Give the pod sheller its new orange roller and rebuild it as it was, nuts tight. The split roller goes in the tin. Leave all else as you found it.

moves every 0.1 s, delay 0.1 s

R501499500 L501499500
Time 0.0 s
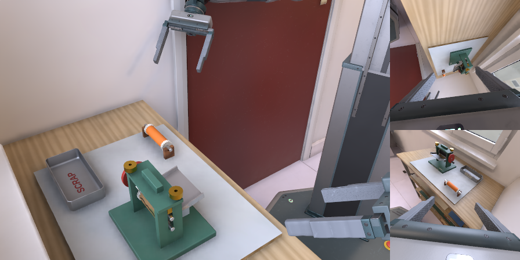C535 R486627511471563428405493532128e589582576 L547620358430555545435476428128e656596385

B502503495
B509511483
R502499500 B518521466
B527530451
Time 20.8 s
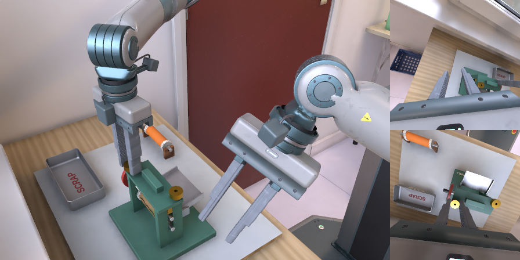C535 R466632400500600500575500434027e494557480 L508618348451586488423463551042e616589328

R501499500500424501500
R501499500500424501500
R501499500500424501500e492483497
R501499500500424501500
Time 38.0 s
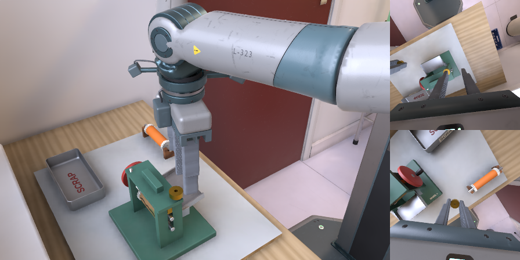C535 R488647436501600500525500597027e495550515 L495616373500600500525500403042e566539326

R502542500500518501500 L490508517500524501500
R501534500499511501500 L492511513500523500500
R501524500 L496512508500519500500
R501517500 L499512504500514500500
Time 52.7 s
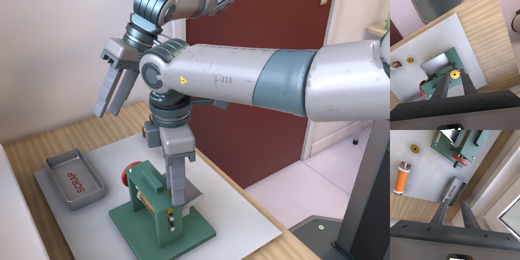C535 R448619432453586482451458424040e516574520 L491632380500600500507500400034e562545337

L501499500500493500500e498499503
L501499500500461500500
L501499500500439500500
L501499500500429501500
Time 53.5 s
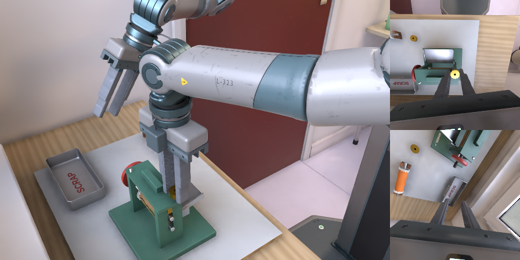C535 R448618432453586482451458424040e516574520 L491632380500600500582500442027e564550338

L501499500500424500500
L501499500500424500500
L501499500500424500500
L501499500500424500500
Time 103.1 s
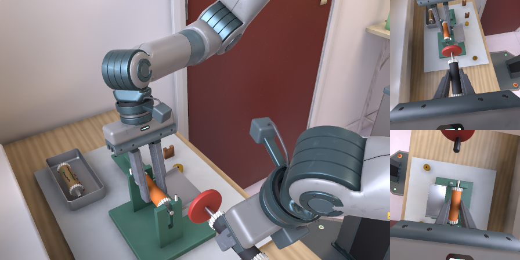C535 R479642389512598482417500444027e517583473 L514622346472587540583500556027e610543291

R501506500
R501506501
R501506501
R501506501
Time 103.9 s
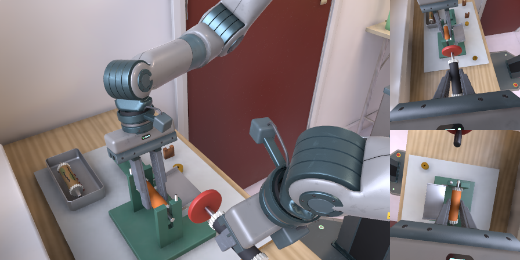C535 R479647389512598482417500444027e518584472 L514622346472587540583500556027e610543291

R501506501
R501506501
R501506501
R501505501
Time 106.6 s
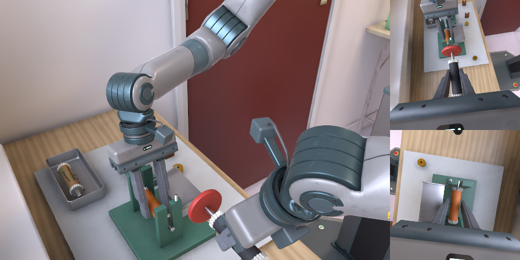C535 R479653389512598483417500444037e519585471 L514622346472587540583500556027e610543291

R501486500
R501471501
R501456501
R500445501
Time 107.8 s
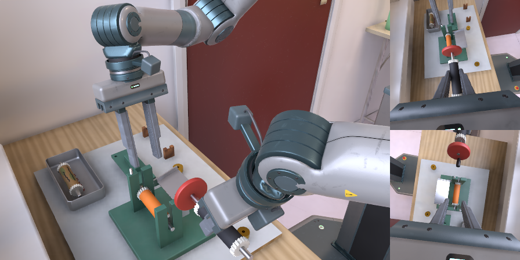C535 R474625399514597479417500445040e512580482 L506622355473587541583500556027e602545296

R473499565494499496500 L456498558e447504542
R474502563494499496500 L456498557e447503546
R476509560493500496500 L456498557e449503549
R480520550493500495500 L458499554e454503550
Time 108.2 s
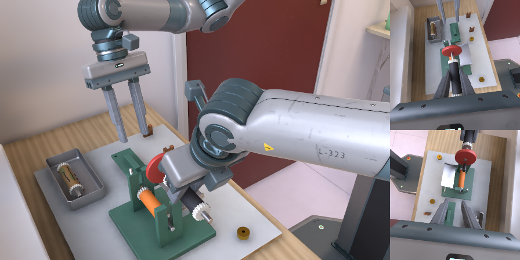C535 R466625420519594472417500444040e512578498 L492623374473587541583500556027e585547308

R485534538493500495500 L462501549e459503549
R491545524494500496500 L471508538
R497552512494500496500 L480518526
R500548504 L490525514
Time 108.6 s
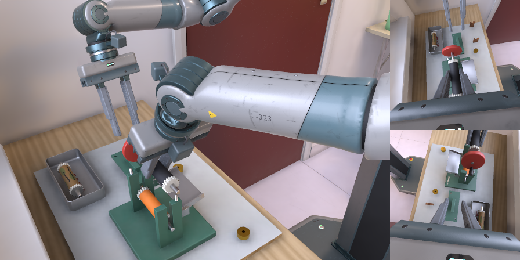C535 R460634434524590465417500444040e513577506 L479623390473587540583500556027e572548323

R501538500497500498500 L496525507
R502524500 L500519502
R502512500499500500500
L501504500
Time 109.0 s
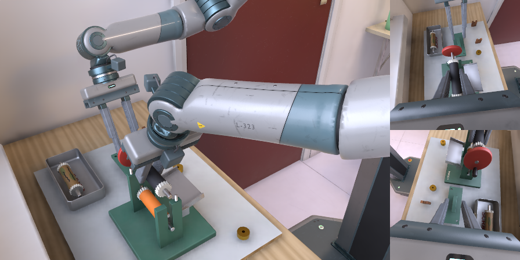C535 R459648435527588461417501444040e515580503 L476632394473587541583500556027e570553331

L502500500
L502499500
hold
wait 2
R502498499 L502498499
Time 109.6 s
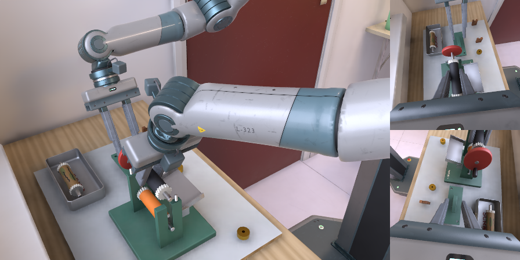C535 R459649435527588460417500444040e515580503 L476633394472587540583500556027e570553331

L503498498
hold
R502499499
hold
hold
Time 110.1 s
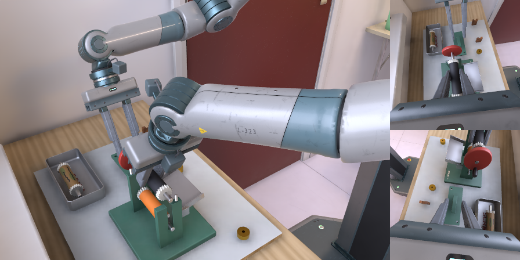C535 R460649434527588460417500444040e515580503 L476633393472587540583500556027e570553331

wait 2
L502499500
L502500499
L502502499
L502504499
L502505500
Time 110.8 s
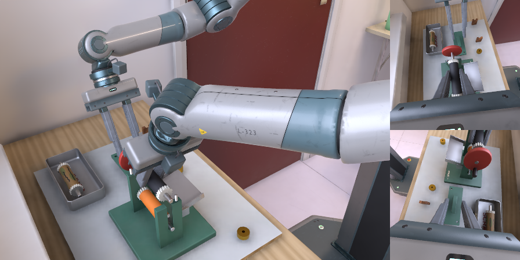C535 R460649434527588460417500444040e515580503 L476634393472587540583500556027e570553331

L502505500
L501505499
L501505499
L501505499
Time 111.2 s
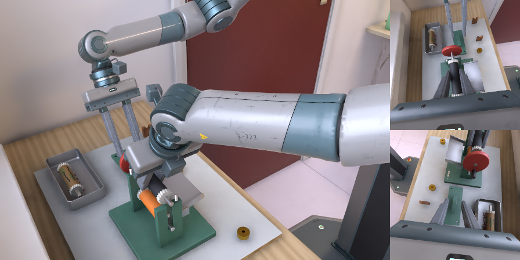C535 R460649434527588460417500444040e515580503 L476636393472587540583500556027e570554332

L502505500500500500500
L502505500
L502505500
L502505500
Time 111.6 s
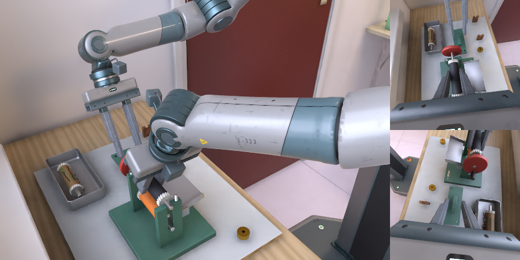C535 R460649434527588460417500444040e515580503 L476638393473587540583500556027e570555333

L502505500
L502505500
L502505500
L502505500
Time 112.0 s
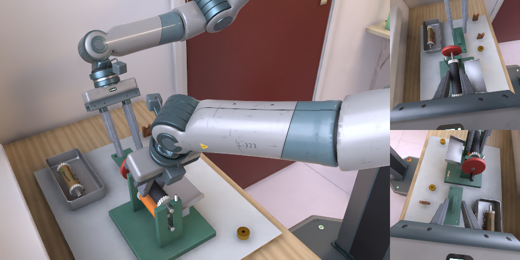C535 R460649434527588460417500444040e515580503 L476640393473587540583500556027e570557334

L502505500
L502505500
L501505500
L501505500
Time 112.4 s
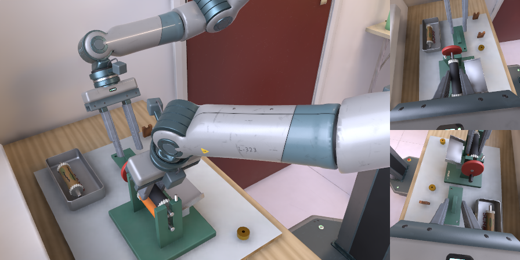C535 R460649434527588460417500444040e515580503 L476643393473587540583500556027e571558335

L502506500
L502506500
L502505500
hold
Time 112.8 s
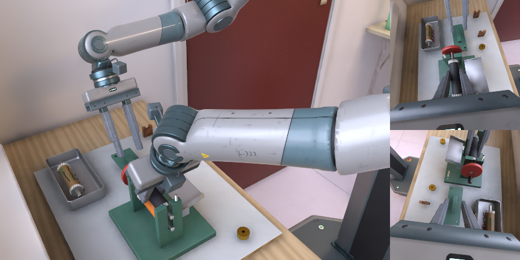C535 R460649434527588460417500444040e515580503 L476645393473587540583500556027e571559336

hold
L502500500
hold
hold
L502498500
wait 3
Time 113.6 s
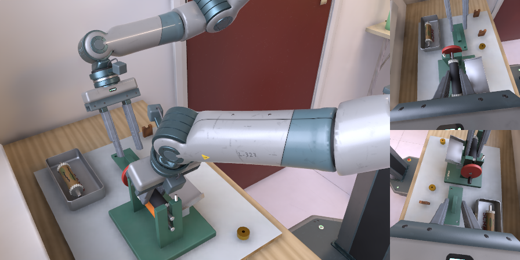C535 R460649434527588460417500444040e515580503 L476646393473587540583500556027e571559337

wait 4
R501504500500500500494 L502499500500500500512
R501511500
R501517500
R501519500 L501497500
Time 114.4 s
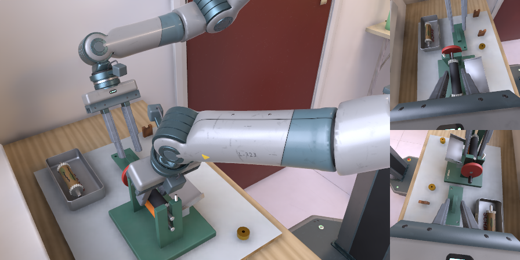C535 R460651434527588460417500444034e515580502 L476646393473588540583500556039e571559337

R501517500 L501491500
R501513500 L501481500
R501508499 L502466499
R501503499500500501466 L503454499500499500500
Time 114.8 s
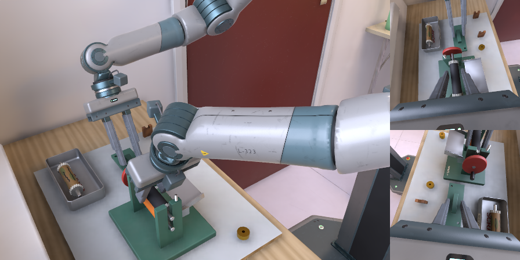C535 R459657434527588460417500444034e516581500 L476641393473587540583500556039e570557335

L508449496499497500500
R502499500 L516451494498494500500
L527463488495489500500e513480464
R502498500 L537475485493484501500e520486463
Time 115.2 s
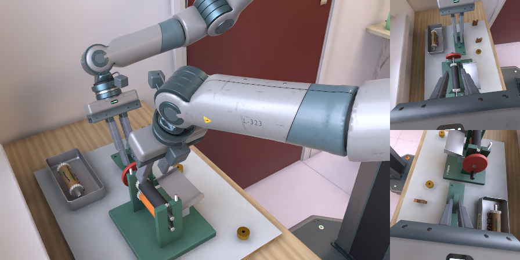C535 R459657434527588460417500444015e516581500 L480626391470588536580502561039e573551325

R502491500 L545485481492481502500e525493465
R502481500 L549492480492479502500
R501468500 L551494479492478503500
R501461500 L551495479492477504500
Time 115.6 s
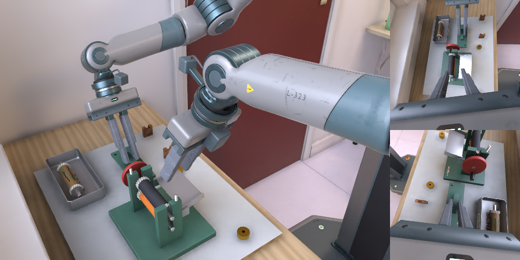C535 R459655434527588461417500444015e516581501 L492623386463590522567509574039e579549316

R501462500 L550495479493477506500
R501469501 L546494480494478506500
R501479500 L539495483495482506500
L530496487496486505500
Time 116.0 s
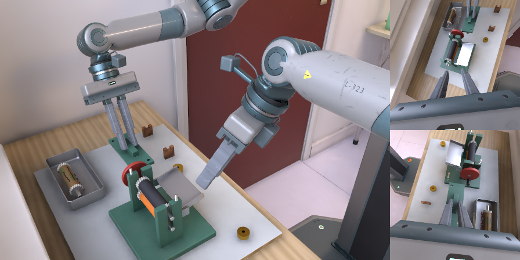C535 R459643434526588460417500444015e515579505 L509621379453588504544519588039e591555309

L519497491
hold
hold
hold
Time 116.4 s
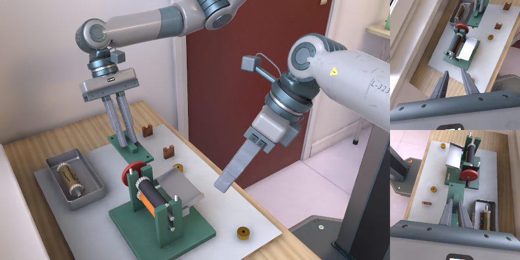C535 R459642434527588460417500444015e515579505 L513621377451587498537522590039e595558308

R502498500
hold
L503501501501498499505
L506504503503495498500
L510508505505491496500
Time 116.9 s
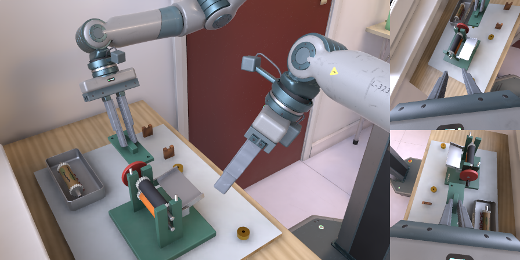C535 R459642434527588460417500444015e515579505 L513621377452588498535521591044e595558308

L513512507507487494500e500511508
R501493500 L515515509508484493500
R501484500 L515517509509481492500
R501470500 L515518508509480491500
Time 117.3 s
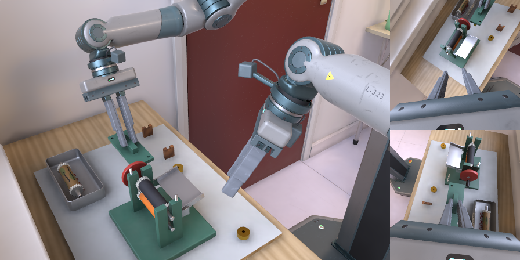C535 R459641434527588460417500444015e515579505 L517626379458591498522512597044e595562311

R501455500 L514520507509479491500
R503445497 L513521506508480491500
R505442492 L512521506508479491500
R509450482 L510522504507479491500
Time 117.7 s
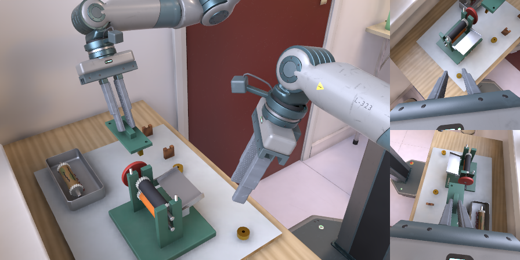C535 R459629434526588460417499444015e513577507 L521632381467594499502502600044e596567315

R514463470 L509522503506479491500
R520477456 L508523503506479491500
R525487445 L507523502505479491500e499513516
R529493437 L506524501505478491500
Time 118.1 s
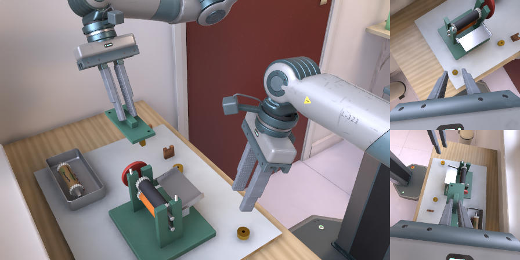C535 R463618424527588461417500444015e511576504 L523639382477597499479496598044e597573321

R531496433 L505523501504478491500
R530497434 L505524501504478491500
R529498437499501500500 L505524500503478491500
R525502446 L504524500503479492500
